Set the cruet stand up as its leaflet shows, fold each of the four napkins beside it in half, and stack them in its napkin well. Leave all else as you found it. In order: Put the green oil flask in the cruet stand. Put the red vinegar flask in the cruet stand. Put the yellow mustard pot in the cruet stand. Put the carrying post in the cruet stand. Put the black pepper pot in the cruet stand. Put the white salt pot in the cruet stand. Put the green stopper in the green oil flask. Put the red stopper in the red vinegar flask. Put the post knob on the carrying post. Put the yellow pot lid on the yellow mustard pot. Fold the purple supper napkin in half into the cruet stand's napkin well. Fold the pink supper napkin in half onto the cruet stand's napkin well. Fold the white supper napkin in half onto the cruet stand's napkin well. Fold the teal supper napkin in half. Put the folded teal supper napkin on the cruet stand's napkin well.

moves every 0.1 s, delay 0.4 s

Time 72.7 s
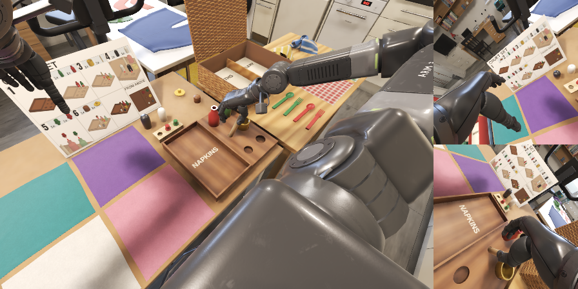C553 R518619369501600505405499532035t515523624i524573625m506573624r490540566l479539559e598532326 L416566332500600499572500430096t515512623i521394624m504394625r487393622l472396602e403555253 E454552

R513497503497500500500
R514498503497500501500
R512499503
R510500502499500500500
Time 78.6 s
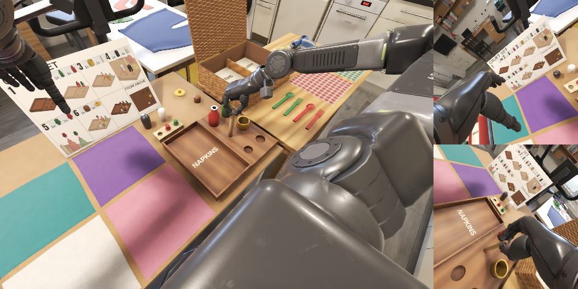C553 R519613372499600501405499532004t516539623i523556624m506559625r490543556l478541551e600532325 L416566333500600500572500430096t515512623i521394624m504394625r487393622l472396602e403555254 E454552

R502512498
R502513499t501513495i499496499m500492497
Rt501515494i499495498m500491496
R502514498t501517494i499494498
R502515498t501517493m499490496
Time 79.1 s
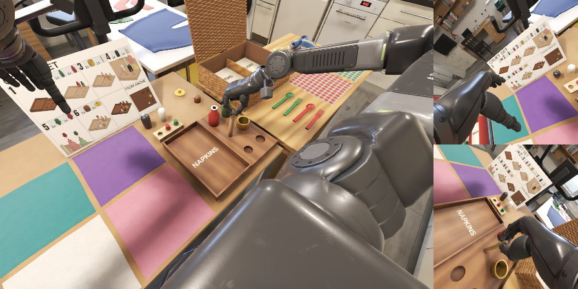C553 R519613373498600501405498532003t516539623i523556624m506559625r490543556l478541551e600532325 L417566333500600500572500430096t515512623i521394624m504394625r487393622l472396602e403555254 E454552

R499500501500500500500t502518493
hold
hold
Rt501516494i498491497m500489495
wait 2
Ri498492497
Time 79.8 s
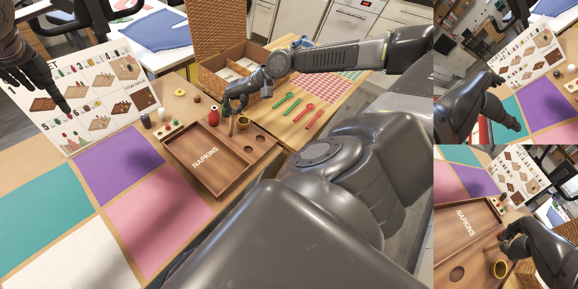C553 R519612373497600502405497532002t516541623i524556624m505559625r490543556l478541551e600532324 L417566333500600499572500430096t515512623i521394624m504394625r487393622l472396602e403555253 E454552

R500501499t500510496i499495498m501491496
R500500499t499507498i499496499m501493497
R500499499t499504498i499497499m501494497
Rt499503499i499498499m500495498
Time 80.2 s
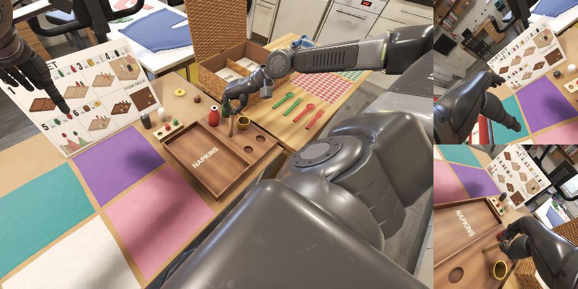C553 R519612373498600502405497532002t516540623i523556624m505559625r490543556l478541551e600532325 L416566333500600500572500430096t515512623i521394624m504394625r487393622l472396602e403555253 E454552

R500498499t499502499i500499499m500496498
Rr500499501l501500501
Rt499505499i500499500m500495498
R499498499t500507498i499498500
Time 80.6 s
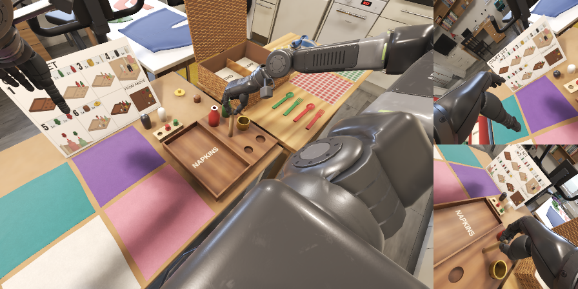C553 R519612372498600501405498532003t516539623i523556625m506559626r490543556l478541551e600532324 L416566333500600499572500430096t515512623i521394624m504394625r487393622l472396602e403555253 E454552

Rt500505498i499499500r500501499
Rt500504499r500501500
Rt500502499i500501500m500496498
Rr500499502l500499501
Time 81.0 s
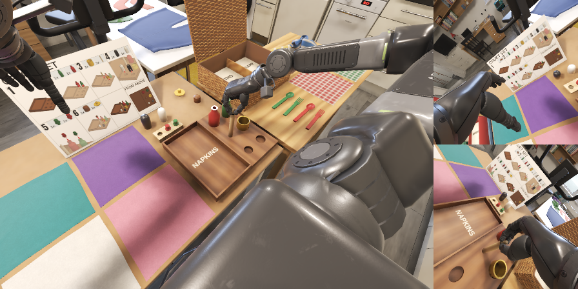C553 R519612372498600501405498532004t516538624i524556624m506559626r490542557l479541552e600532324 L416566332500600499572500430096t515512623i521394624m504394625r487393622l472396602e403555253 E454552

Rm500497499
Rr500499502l500499502
Rt500505499i500498500m500496499l500500501
R500499498500500499500m500496498r500500499l500501500
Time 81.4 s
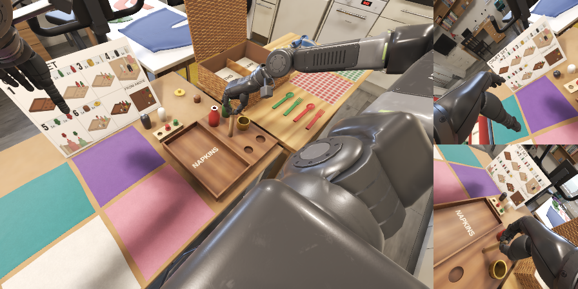C553 R519612372498600501405498532004t516538624i523556624m506559626r490543557l479541552e600532324 L416566332500600499572500430096t515512623i521394624m504394625r487393622l472396602e403555253 E454552

R500499497499500499500
R501500496499500499500t500504499
R501500496499500499500t500502500i500500499m500497499r500500501l501500500
R501501497t500502499l501499501
R500502498i500501500m500498499r500500502
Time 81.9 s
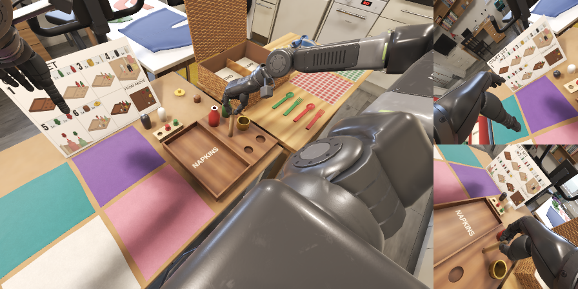C553 R519612372498600501405498532004t516538624i523556625m506559626r490542559l478541554e600532324 L416566332500600499572500430096t515512623i521394624m504394625r487393622l472396602e403555253 E454552

R500502498500500499500t500501499l500499502
R500503498t500503499r500499502
R501504498t500506499i500498500m500496499r500500501
R501504497t500511497i499496499m500494498r500500498l501501498
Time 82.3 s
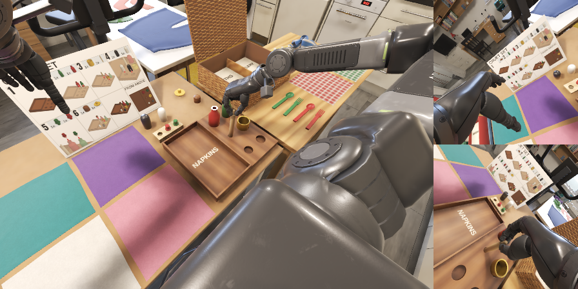C553 R519612371500600500405500532005t516538624i523556624m506559626r490542559l478541554e600531324 L416566332500600499572500430096t515512623i521394624m504394625r487393622l472396602e403555253 E454552

R501505497
R500506498t500509497i499498499
R501507498t500506498m500496498r500501498l500501498
R501508497t500504499i501500500m500497499
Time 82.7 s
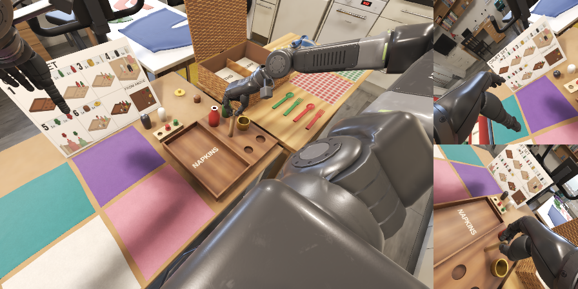C553 R520613372500600500405500532005t516538624i523556625m506559625r490541561l478540555e600531324 L416566333500600499572500430096t515512623i521394624m504394625r487393622l472396602e403555253 E454552

R501509497t500503499r500501500l500499500
R501510497t500504499i500499500r500500501l500499501
Rm500496499
Rt500505499
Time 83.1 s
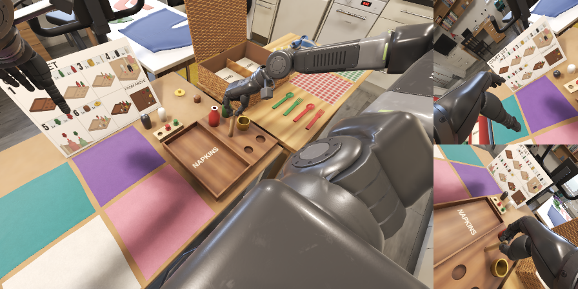C553 R520613372500600501405499532004t516538624i523556624m506559625r490542558l479541552e600531325 L416566333500600500572500430096t515512623i521394624m504394625r487393622l472396602e403555254 E454552

Rm500495499
Rr500500499l501501499
hold
Rt500504499m500496499
Rt500502499i500501500m500497498r500500501l500499501
Rm500498499r500499502l500499502
Rt500501500i500501501r500499503l500499503
R501507498t500505499i500499500m500496499
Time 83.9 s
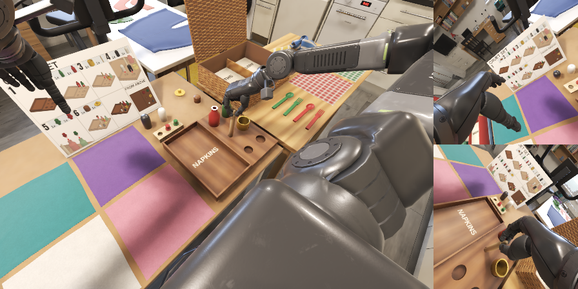C553 R520613372499600501405499533004t515538624i524555624m506559626r490542558l479541552e600531325 L416566333500600500572500430096t515512623i521394624m504394625r487393622l472396602e403555254 E454552

R500505498t501510498i499497500m500494498r499500500l501500500
R500503499t501513496i499496499m500492497r499501498l500501498
R499502499t501510496i499497499m500493497
R499500500t500507497i499498499m500494497r500501497l500501498
R498499499t500504499i500499500m500495498l500500498
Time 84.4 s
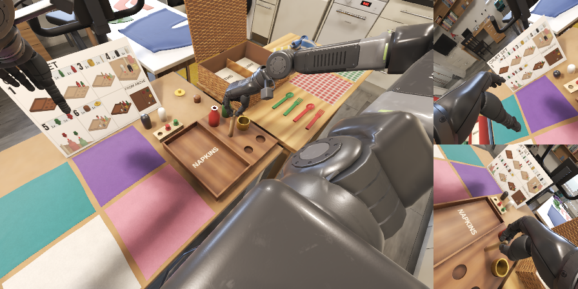C553 R520613372500600501405500532004t515538624i524556624m506559625r490541561l479540555e600531325 L416566333500600500572500430096t515512623i521394624m504394625r487393622l472396602e403555254 E454552

R499498499t500503499i500501500r500500499l501500499
Rt500503499m500497499r500500501l501499501
Rr500499502
Rt500504499i500499500m500496499r500499503l500499502
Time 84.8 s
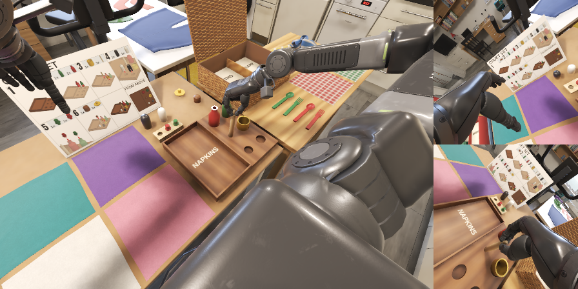C553 R520612371500600500405500532004t516538624i523555624m506559625r490542558l478541553e600531324 L416566333500600499572500430096t515512623i521394624m504394625r487393622l472396602e403555253 E454552

Rt500509497i499496499m499494497r500500501
Rt501515495i499494498m499491496r500501499l500501500
Rt501516494i499494498r500501498l500501498
Rt501515495i499495498r500501498
Rt501514495m500491496r500501498l500501498
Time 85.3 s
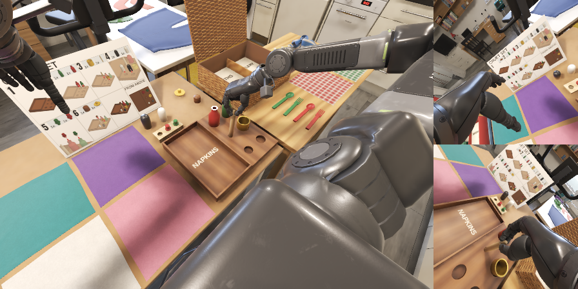C553 R520612371500600500405500532005t516537624i523556625m507559626r490541560l478540554e600531324 L416566332500600499572500430096t515512623i521394624m504394625r487393622l472396602e403555253 E454552

Rt500513495
Rt500512496i499496499
Rt500511496m500492496r500500499
Rt500510497i499497499
hold
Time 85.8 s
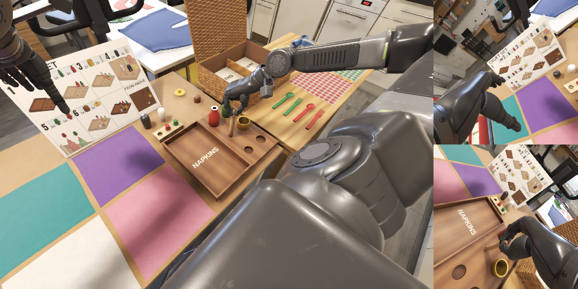C553 R520612371500600500405500532003t516539624i523555624m506559626r490543557l478542552e600531324 L416566332500600499572500430096t515512623i521394624m504394625r487393622l472396602e403555253 E454552

R499498499t500509497m499492497
R499496499i500498499m499493497
R499495499t500509497
R500494499
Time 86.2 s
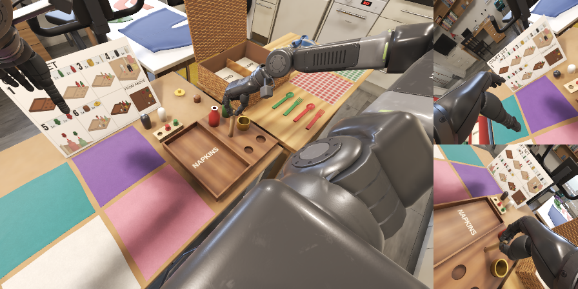C553 R520612371500600500405500532003t516538624i523555625m506559626r490543556l478542551e600531324 L416566332500600499572500430096t515512623i521394624m504394625r487393622l472396602e403555253 E454552

R500494499t500507497i500499499m500494497
R500494499i500499500
R499494499t500508497
R499493499t500511496i499497499m500492496
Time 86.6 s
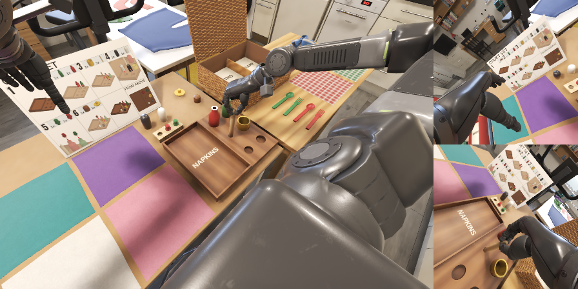C553 R519611371500600500405500532003t516538624i523555624m506559626r490543556l478542551e600531324 L416566332500600499572500430096t515512623i521394624m504394625r487393622l472396602e403555253 E454552

R500493499t500513496m500491496
R500494499
R499495499t500511496i499496499
R499496499i499495498
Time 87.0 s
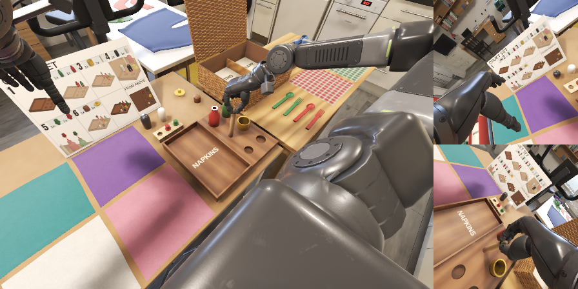C553 R519609371500600500405500532003t516538624i524555624m506559626r490543556l478542551e600531323 L416566332500600499572500430096t515512623i521394624m504394625r487393622l472396602e403555253 E454552

Rt500508497m500494497
Rt500507498i499496499m500495498
Ri499497499
hold
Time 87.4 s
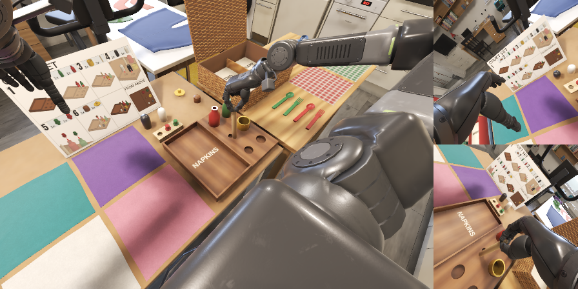C553 R519607371500600500405500532000t515541623i523555624m506557625r490543556l478542551e600530323 L416566332500600499572500430096t515512623i521394624m504394625r487393622l472396602e403555253 E454552

R500499498500500501500t500507497
R500499498501500501500t500506498i500498499m500496498
R500499499502500502500t500505499m500496499
R500499499502500502500
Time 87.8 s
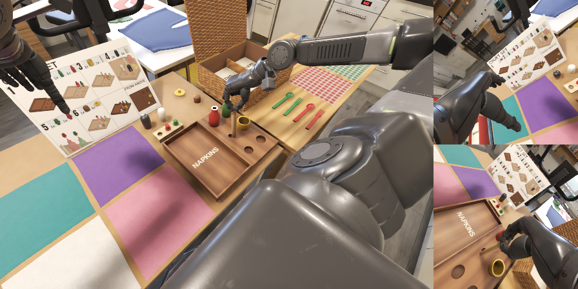C553 R519607371500600500405500532001t515540624i523555624m506557625r490543556l478542551e600530323 L416566332500600499572500430096t515512623i521394624m504394625r487393622l472396602e403555253 E454552

R500499499502500503500
R500499498502500503500i499498500
R500499498502500503500t499503499i500500501m500497499r500500501l501499501
R501499498502500503500t499502499m500498499r500499502l501499502
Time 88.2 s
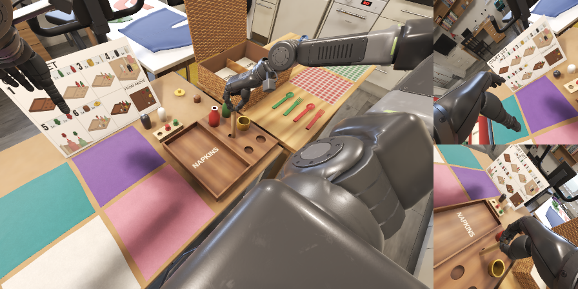C553 R520607371499600501405498532001t515540624i524555624m506557625r490543556l478542551e601530322 L416566332500600499572500430096t515512623i521394624m504394625r487393622l472396602e403555253 E454552

R500499498502500503500r500499503
R500499499502500503500t499502499r500499503l501499502
R500499499502500502500t499501499i500500499m500499499l500499502
R500499499502500502500r500499502l500499502
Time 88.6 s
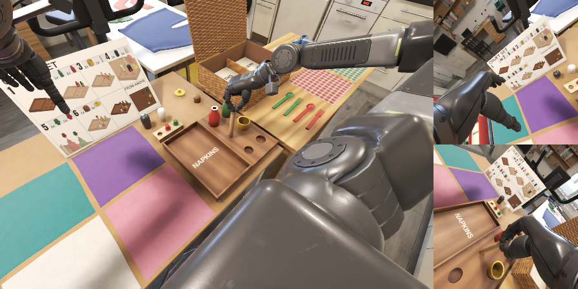C553 R520607371494600504406494532001t515540624i524555625m506557625r490543556l478542551e602529321 L416566332500600499572500430096t515512623i521394624m504394625r487393622l472396602e402555253 E454552

R500499498501500502500t500501500i500501500m500499500r500499502l500500502
R500499498501500502500t500503499i499499500m500498499
Rt501507498i499497499m500496498r499500500l501500500
Rr500501498l500501498
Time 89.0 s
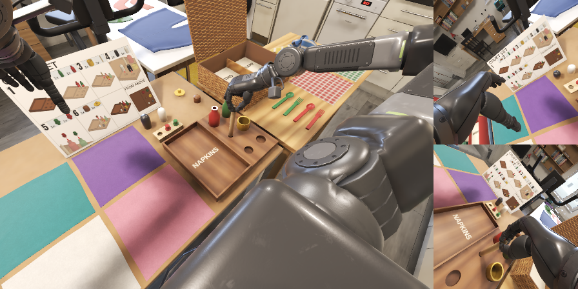C553 R520607371490599507406489532002t515539624i524555625m506557625r490542560l479540554e603529319 L416566332500600499572500430096t515512623i521394624m504394625r487393622l472396602e402555253 E454552

Rt501505498m500497499
Rr500501497l500501498
hold
R499498500499500499500t500506498l500500499
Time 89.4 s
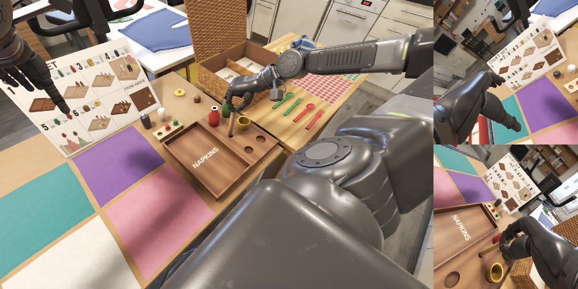C553 R520607371488599508406486532002t515539624i523556625m506557625r490541562l479540556e604530318 L416566332500600499572500430096t515512623i521394624m504394625r487393622l472396602e402555253 E454552

R499498500498500498500t500508498i499497499m500497499r500501498l500500498
R498499500498500498500i499496499m500496499
R498499500499500498500t501508498m500496498
R499499499499500499500t501507498r500501499l500501499
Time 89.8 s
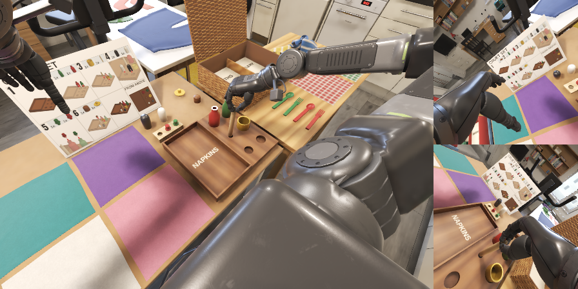C553 R520607371488599508406486532001t515539623i524555625m506556625r490542559l478541553e604530318 L416566332500600499572500430096t515512623i521394624m504394625r487393622l472396602e402555253 E454552

R500500499t501505498i500498499m500497498
R499501499t500503499i500499499m500498499r500500501l501500501
R499502499m500499500r500499502l501499502
R499502499t500502500r500499503l501499503
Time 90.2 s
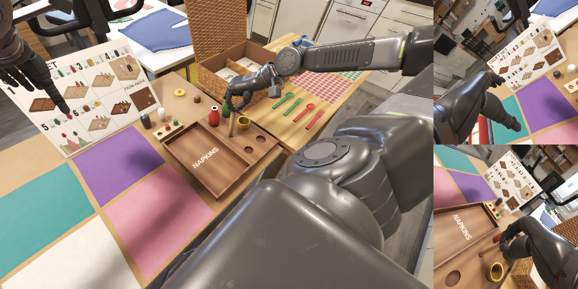C553 R520607371491599506406489532001t515539624i523555625m506556625r490543557l478541551e603530319 L416566332500600499572500430096t515512623i521394624m504394625r487393622l472396602e402555253 E454552

R500502499t500503499r500499502
R499499499t501505498i499497499m499497499
Rt501506498i499498500r500500499l500500499
R500499499
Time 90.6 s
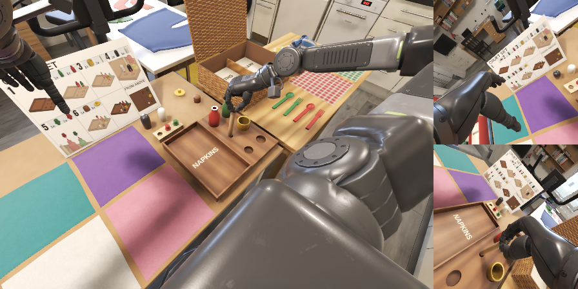C553 R520608371491599505406489532002t515539624i524555624m507556625r490542558l479541552e603530320 L416566332500600499572500430096t515512623i521394624m504394625r487393622l472396602e402555253 E454552

Ri499497499m500498499
hold
hold
R499498498
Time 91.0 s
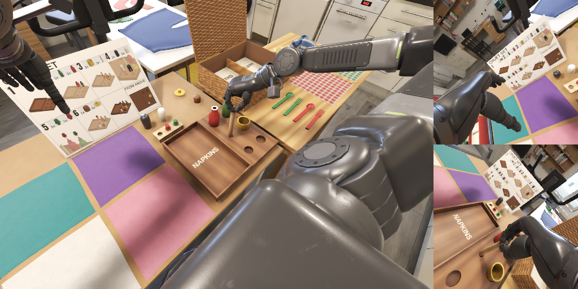C553 R519608372491599505406490532001t516539624i524555625m506556625r490542559l479541554e603530320 L416566332500600499572500430096t515512623i521394624m504394625r487393622l472396602e403555253 E454552

R499497498
R500497499501500500500
R500498499502500500500t500505498
R500498498503500500500r499500499
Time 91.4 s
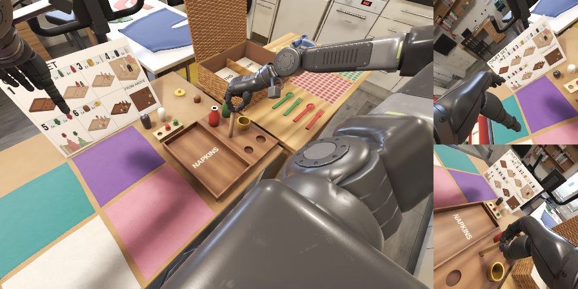C553 R520608371491599505406490532001t516539624i523555625m506556625r490542558l478541553e603530320 L416566332500600499572500430096t515512623i521394624m504394625r487393622l472396602e402555253 E454552

R500499497503500500500
Rt500507498i500496499m500497499r500501499l500501499
Rt500509497m500496498r500501499
Ri499495498l500501499
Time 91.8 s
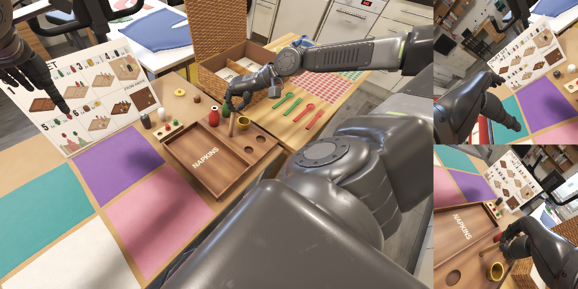C553 R520608371491599506406489532001t516539624i523555625m506556625r490542558l478541553e603530319 L416566332500600499572500430096t515512623i521394624m504394625r487393622l472396602e403555253 E454552

Ri499496498r500500499
Rt501506498i499497499m500497499
hold
R498499499
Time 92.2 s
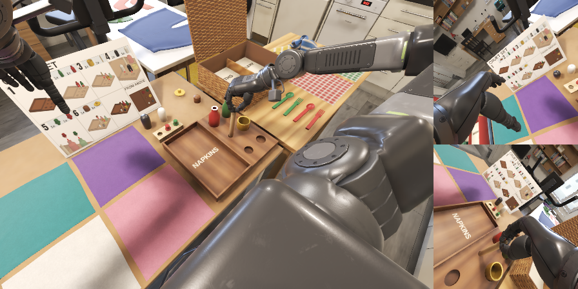C553 R520608371491599509406488532001t515540623i524555625m506556625r490543557l478542552e603529319 L416566332500600499572500430096t515512623i521394624m504394625r487393622l472396602e402555253 E454552

R498500499
R499501499t500505499i499497499
R499502499m500497499
R499503499t500504499i499498499m500498499
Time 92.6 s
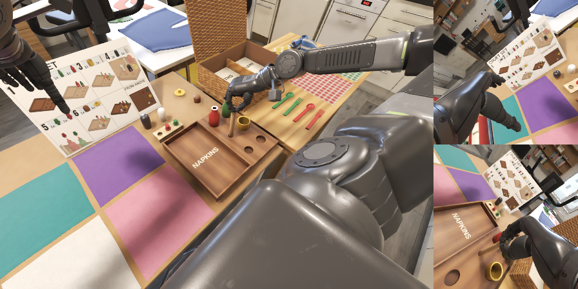C553 R520608371491599509406488532001t515540623i524555625m506556625r490543556l478542551e603529319 L416566332500600499572500430096t515512623i521394624m504394625r487393622l472396602e402555253 E454552

R499503499t500503499i500499500r500500501l501499501
R500502499t500502499m500499499r500499502l501499502
R499502499t500501500i500499500m500499500r500499503
R499502499i499500500r500499503l500499503
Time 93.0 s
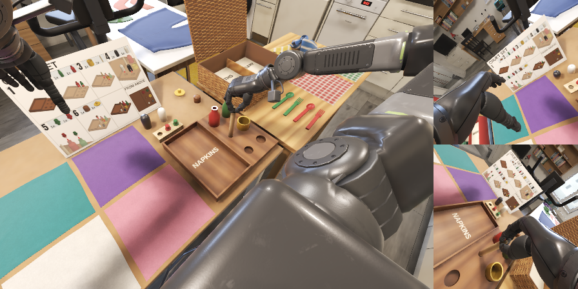C553 R520608371491599509406488532001t515539624i524555625m506556625r490543556l478542551e603529319 L416566332500600499572500430096t515512623i521394624m504394625r487393622l472396602e403555253 E454552

R499503499t500501500r500499503
R500503499t500501500m500499500r500499503l500499503
R500502499
R500502499r500500502
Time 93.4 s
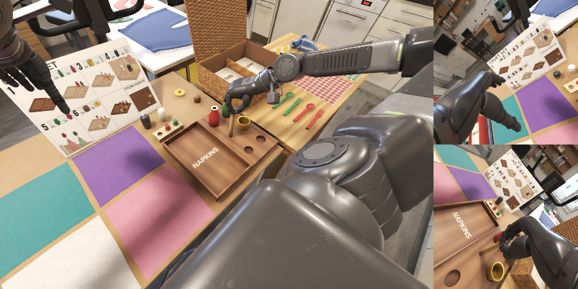C553 R520610371491599509406488532002t515539624i524555625m506557625r490542558l479541553e603530320 L416566332500600499572500430096t515512623i521394624m504394625r487393622l472396602e402555253 E454552

R499502499t500500499l501500501
R499503499i501500500r500500502
R500499499l501500501
Rt500501500m500501500
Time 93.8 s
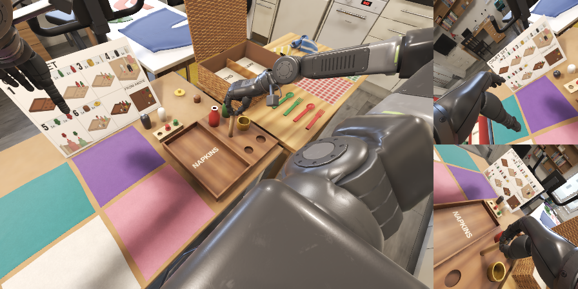C553 R520612371491599509406488532003t515538625i523556625m506557626r490541562l478540556e602530320 L416566332500600499572500430096t515512623i521394624m504394625r487393622l472396602e403555253 E454552

hold
R499499499
hold
Rm500499500
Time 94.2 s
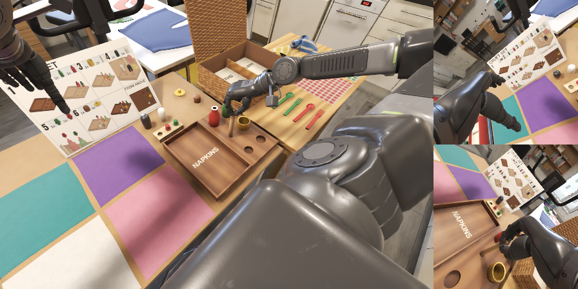C553 R520612371490599509406488532003t515537624i524556625m506556625r490541564l479540557e602530321 L416566333500600499572500430096t515512623i521394624m504394625r487393622l472396602e403555253 E454552

R499499499500500499500t501504499i499499499m500498499r500500499
R499499499498500497500r500500498l500500499
R499499499497500496500
R499500500496500495500t501505499i500498500r500500498l500500498
R499500500496500495500t500507498i499496499m500497499r500501497l500500498
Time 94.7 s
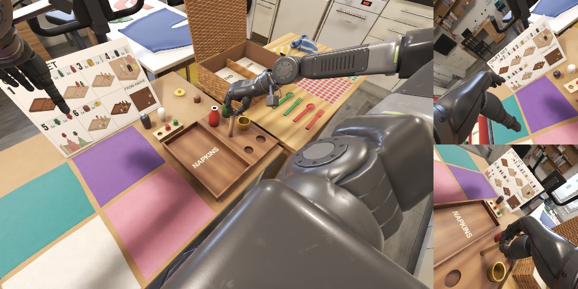C553 R520612371491599509406488532004t515538624i524556625m506557625r490541564l479540558e602530320 L416566332500600499572500430096t515512623i521394624m504394625r487393622l472396602e403555253 E454552

R498500499496500496500r500500497l500500498
R499501499497500497500t500506498i499497499m500498500r500500497l500501498
R500502499498500498500t500504499i500498500m500499501r499501498l500501498
R500504498t500503499i500499500m500500501l500501499
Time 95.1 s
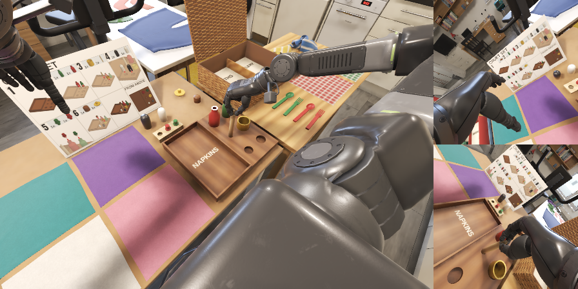C553 R520612371496600505405494532002t516539624i524556625m506556625r490541562l479540557e601530322 L416566332500600499572500430096t515512623i521394624m504394625r487393622l472396602e403555253 E454552

R500505498t500502499m500501501r500500501l500500501
R501507497r500500502l501499502
R501508497t500502499r500499503l501499502
R501509497t500503499i500501500l501499502
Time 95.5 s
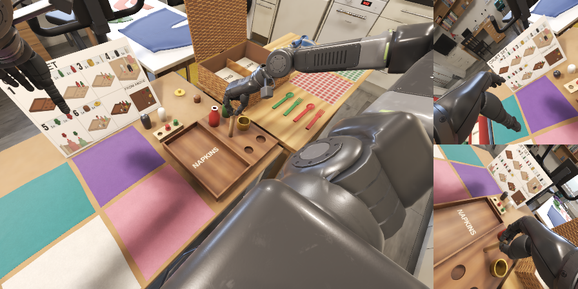C553 R520612371500600501405500532001t516539624i523556625m506555624r490541559l478541554e600531324 L416566333500600499572500430096t515512623i521394624m504394625r487393622l472396602e403555253 E454552

R501510498t500507498i500499499
R501511497t500508498i500499499m500499501r500501499l500500499
R502513497t501511497i499497499m500498500r500501497l500501498
R502514496t501513496i499496499m500497500
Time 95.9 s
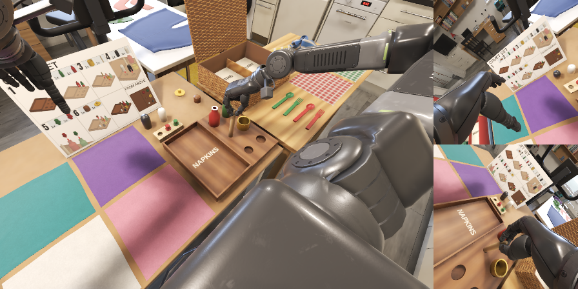C553 R520612372500600501405499532002t515537624i523555625m506554623r490541561l479540555e600531324 L416566333500600500572500430096t515512623i521394624m504394625r487393622l472396602e403555254 E454552

R502515497t501514495m500497500r500501497l501501498
R502517497t501513496r500501497l500501498
R503518496t501512496l500501498
R503519496
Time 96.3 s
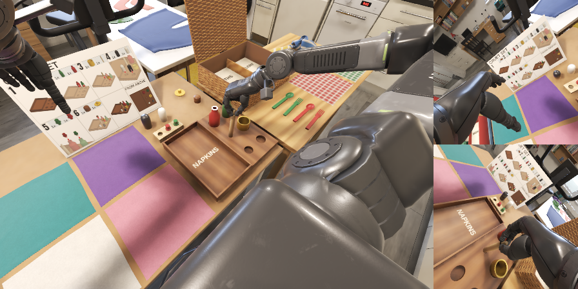C553 R520613372499600502405499532001t515537624i523554624m506553622r490541560l478540555e600532325 L416566333500600500572500430096t515512623i521394624m504394625r487393622l472396602e403556254 E454552

Rt501511496i499497499m500498501r500501499l500501498
hold
Rl500500499
Rt501514496i499496499m500498501
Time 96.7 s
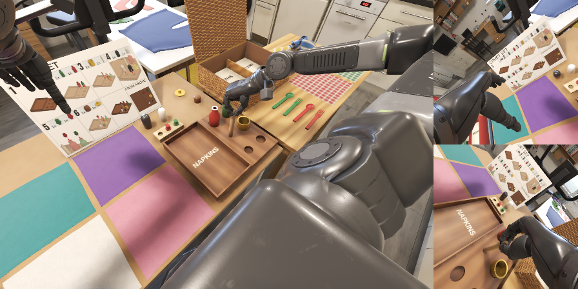C553 R520613372499600502405498532001t515538624i523554624m506553622r490542557l478541552e600532325 L417566333500600500572500430096t515512623i521394624m504394625r487393622l472396602e403555255 E454552

Rt501517495i499495499m500497500
Rt501517494i499495498m500496500
Rm500497500
Rt501514495i499496498m500498500
Rt501512496i499497499
Rt501513496i499496499
R503517497t501515495i499495499m500497500
R502514497m500496500
R502512498
R501509498t501514495m500497500
R501506499t501513496i499496499
R500504499t501511497i499497499m501498501
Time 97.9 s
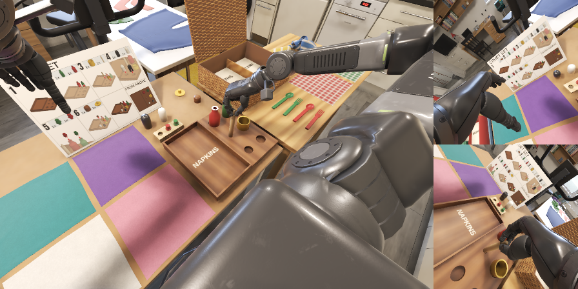C553 R520613372499600502405498532001t515538624i523554624m505553622r490543556l478542551e600532325 L416566333500600500572500430096t515512623i521394624m504394625r487393622l472396602e403555255 E454552

R500502499t501510497m501499501
R499500498t500508497i500498499
R499499498t499506498i500499499m500500501l501500501
R499498498t499504499i500499500m500501501r500499501l501499502
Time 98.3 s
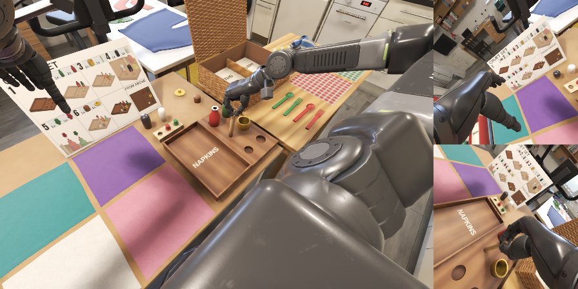C553 R520612372500600501405499532001t515538624i523554625m505553623r490543556l478542551e600531325 L417566333500600500572500430096t515512623i521394624m504394625r487393622l472396602e403555254 E454552

R499497498t499503499r500499503l501499503
R499497499t499502499i499500500r500498503
R499497499r500499503l500499503
Rt500501500r500499503l500499503
